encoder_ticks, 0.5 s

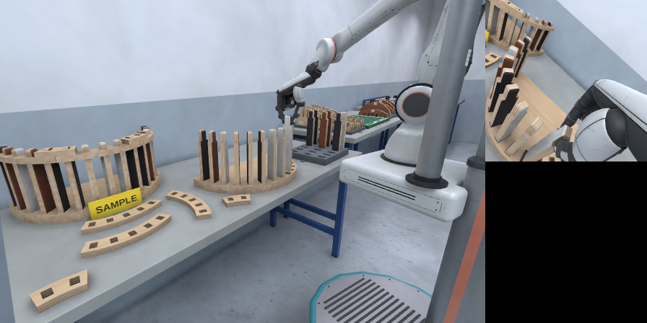R joints -16 -17 138 12 25 -32, 471 165 237, 2 1 -100, 90 44 2, 6, tips 21 47 175, 22 86 177, 10 63 89, -14 60 79, -31 60 72. Torso joints 531. Base. Camera -341 849 402, 83 -47 -31, -50 -87 -2
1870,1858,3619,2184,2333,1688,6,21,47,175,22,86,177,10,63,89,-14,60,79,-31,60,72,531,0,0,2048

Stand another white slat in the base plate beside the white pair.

1866,1876,3636,2223,2292,1672,0,24,71,167,26,62,168,10,63,89,-15,61,79,-31,60,72,531,0,0,2048
